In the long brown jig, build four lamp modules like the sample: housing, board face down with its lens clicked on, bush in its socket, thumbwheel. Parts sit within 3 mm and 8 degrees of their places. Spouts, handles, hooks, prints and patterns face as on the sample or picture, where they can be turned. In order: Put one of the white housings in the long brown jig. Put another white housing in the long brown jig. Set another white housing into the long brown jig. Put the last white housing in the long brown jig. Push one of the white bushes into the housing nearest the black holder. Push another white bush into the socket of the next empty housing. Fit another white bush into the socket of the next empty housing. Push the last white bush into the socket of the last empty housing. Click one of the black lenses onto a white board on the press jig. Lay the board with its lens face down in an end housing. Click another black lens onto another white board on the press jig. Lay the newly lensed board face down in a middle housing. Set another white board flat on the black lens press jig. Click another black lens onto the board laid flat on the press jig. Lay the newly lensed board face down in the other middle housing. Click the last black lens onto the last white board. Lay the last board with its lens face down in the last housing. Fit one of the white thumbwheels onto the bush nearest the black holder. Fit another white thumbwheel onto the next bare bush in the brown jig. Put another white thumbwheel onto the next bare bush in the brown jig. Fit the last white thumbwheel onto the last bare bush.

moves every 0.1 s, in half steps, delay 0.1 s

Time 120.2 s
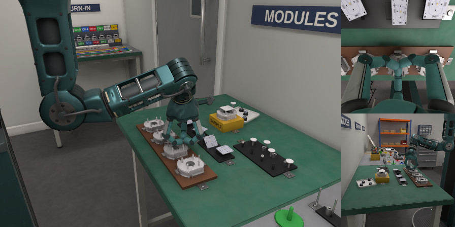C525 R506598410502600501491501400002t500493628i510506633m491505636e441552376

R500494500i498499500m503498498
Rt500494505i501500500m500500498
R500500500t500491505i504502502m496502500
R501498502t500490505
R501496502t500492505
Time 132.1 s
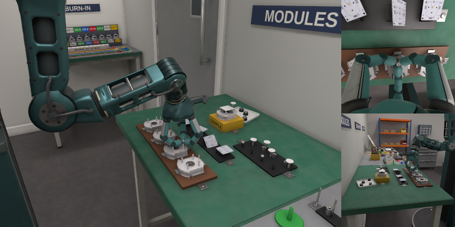C525 R506599410513599496490497401011t500486636i512507636m488507636e436551374

R500496500504500507500i500500501
R500494500505500512500
R500490500504500515500
R502488499504500515500
R502488499503500510500
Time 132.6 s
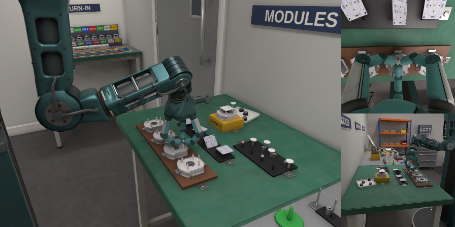C525 R506598410505600498491499400013t500485636i513507637m487507637e439552375

R500490500502500506500
hold
R500496500
hold
hold
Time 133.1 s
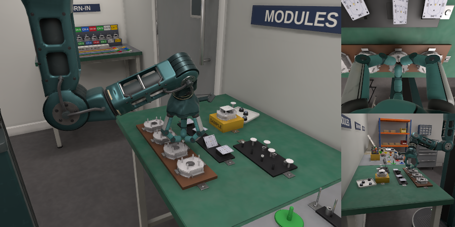C525 R506596410500600500491500400013t500485636i513507637m487507637e442552376

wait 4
Rt500505501i495497500m504497500
R500502500
Rt500505500i495497500m505497500
Rt500505500i495497500m505497500
Rt500505500i496497500m505497500
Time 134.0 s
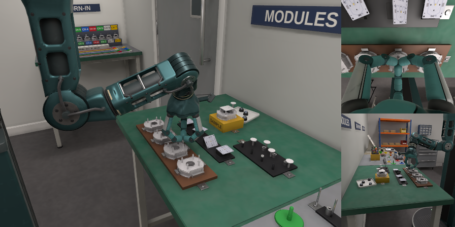C525 R506596410500600500491500400003t500490637i508505637m491505637e442552376

Rt500501499i498499498m502499498
Rt500503498i496498497m503498497
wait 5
R500502500
R500506500
R500512500
R499518498
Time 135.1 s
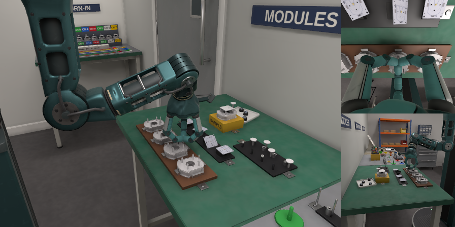C525 R506596410500600500491500400000t500492637i507504637m493504637e442552376

R497522497m503498499
R497528497
R497534497
R497536497
R497534497
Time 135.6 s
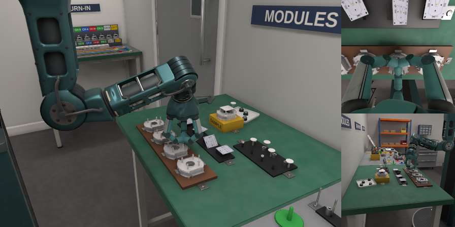C525 R506597410502600501491501400000t500493635i506504635m493504635e441552376

hold
hold
hold
R497532497
R497536497
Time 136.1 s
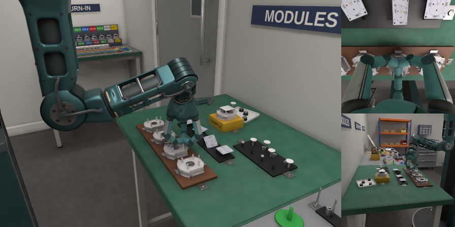C525 R506598410501600501491501400000t500493635i506504635m493504635e441552376

R497538497
R497536497
R497532497
hold
hold
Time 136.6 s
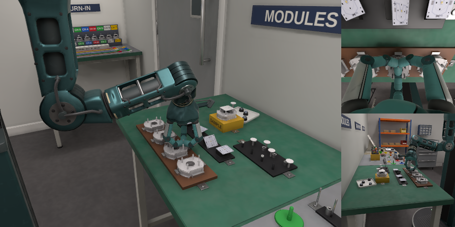C525 R506600410501600501491501400000t500493635i506504635m493504635e441552376

R496532495
R496536495
hold
hold
hold
R496530495
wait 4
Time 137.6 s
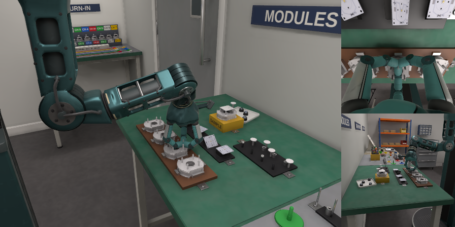C525 R506601410502600501491501400000t500493635i506504635m493504634e441552376

R497518497t500501501i498499501m501499501
R499506498t500500499i499500500m501500500
R500500500t500499500i501500500m499500500
R500498500t500498500i502501500m498501500
Rt500498500i502501500m498501500
R500496500t500497500i503502500m497502500
